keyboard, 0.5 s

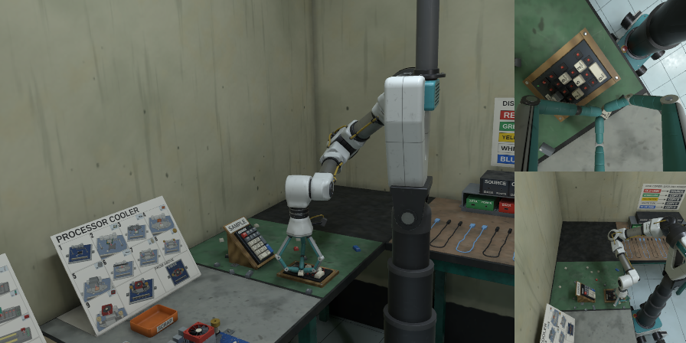R 99 694 1389, 0 100 0, -21 0 -98, 9, tips 0 -4 166, 13 6 168, -13 6 168. Base. Camera 724, -1 24 97, 100 6 0

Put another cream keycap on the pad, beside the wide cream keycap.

> d17 w18 q36 x9
